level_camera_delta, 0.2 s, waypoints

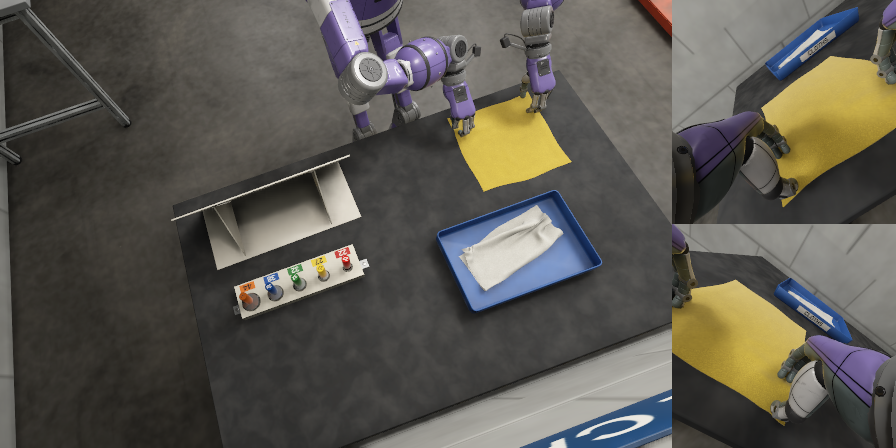R 259 1078 744, 1 100 -1, 30 -1 -95, 34, tips 15 22 123, 23 71 125, 6 73 124, -10 40 64. L 460 1077 807, 1 100 -1, -29 1 96, 37, tips 15 -20 124, 23 -73 125, 7 -73 125, -10 -40 65. Base. Camera 1092, -9 92 38, 100 10 0

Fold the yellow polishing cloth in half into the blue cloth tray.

R500503502499500500475t502518496i500492499m500491498r500500497 L499503503499500500473t502480496i499509498m499509497r500500497 B500500500
